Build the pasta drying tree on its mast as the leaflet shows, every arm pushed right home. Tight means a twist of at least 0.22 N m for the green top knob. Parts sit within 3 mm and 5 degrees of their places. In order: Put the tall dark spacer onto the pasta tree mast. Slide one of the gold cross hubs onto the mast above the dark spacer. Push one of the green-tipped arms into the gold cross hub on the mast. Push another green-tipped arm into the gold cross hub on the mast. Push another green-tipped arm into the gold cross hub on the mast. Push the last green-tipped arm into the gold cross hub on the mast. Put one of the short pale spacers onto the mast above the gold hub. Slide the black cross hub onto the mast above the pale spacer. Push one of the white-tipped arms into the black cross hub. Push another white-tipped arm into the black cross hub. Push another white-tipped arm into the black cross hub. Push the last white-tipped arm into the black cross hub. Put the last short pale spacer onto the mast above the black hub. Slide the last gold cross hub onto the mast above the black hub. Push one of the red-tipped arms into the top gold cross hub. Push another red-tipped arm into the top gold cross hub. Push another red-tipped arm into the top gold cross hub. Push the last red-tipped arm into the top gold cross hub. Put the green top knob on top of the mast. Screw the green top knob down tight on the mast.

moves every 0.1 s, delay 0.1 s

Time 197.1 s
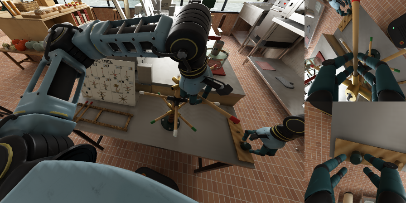C551 R620630287499600501499499600040t519472631i519528631m481528631r481472631e621550215 L537565311543588517429545447005t518511630i519490630m481490630r481511630e441532325

hold
hold
hold
hold
L498500500t500482491i500529481m500529481r500471483
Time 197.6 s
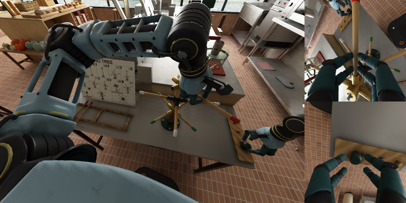C551 R620630287499600500499500600040t519472631i519528631m481528631r481472631e621550215 L537565310543588517429545447005t518511630i519490630m481490630r481511630e442532324

Lt500491497i500515493m500515493r500485494
Lt500501500i500499500m500499500r500501500
Lt500502500i500497500m500498500r500502500
Lt500504500i500496500m500496500r500504500
Lt500504500i500496500m500496500r500504500
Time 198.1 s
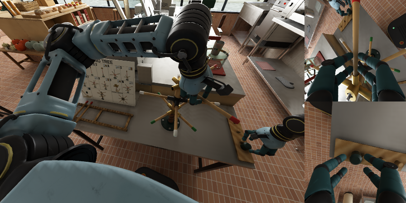C551 R620630287500600500499500600040t519472631i519528631m481528631r481472631e621549215 L537565310543588517429545447010t518513631i519487631m481487631r481514631e442532324

L499498499
L497493496i500497500m500497500
L496486493t500501500m500497500r500502500
L497472487500497501500t500501500i500498500
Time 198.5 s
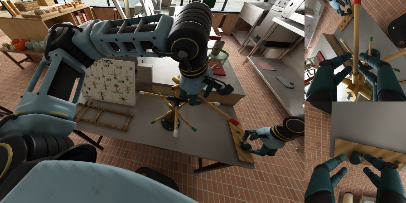C551 R620630287499600500499500600040t519472631i519528631m481528631r481472631e622549214 L537564310543589517429545447017t518517631i519484631m481484631r481517631e442531324

L502461486500493502500t500501500
L515461497499488503500
L527468514498484503500
L535481534498482503500
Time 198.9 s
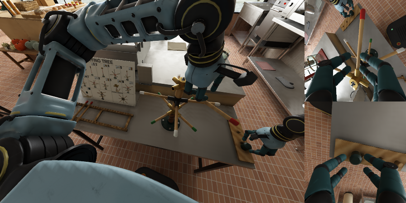C551 R620630287500600500499500600040t519472631i519528631m481528631r481472631e622550215 L540552308539590521433543440020t518518631i519482631m481482631r481518631e451523321

L536491548498481503500
L527497558499481502500
L515500563499480502500
L496500564499480502500
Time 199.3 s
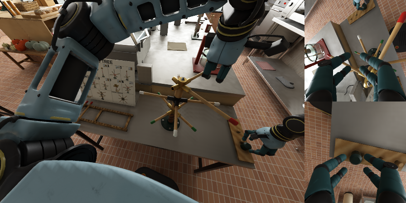C551 R620630287500600500499500600040t519472631i519528631m481528631r481472631e621549215 L551549324529592525446538424020t518518631i519482631m481482631r481518631e463521317

L480500562499480502500
L463499555498481502500
L452499548498481501500
L442500534498481502500
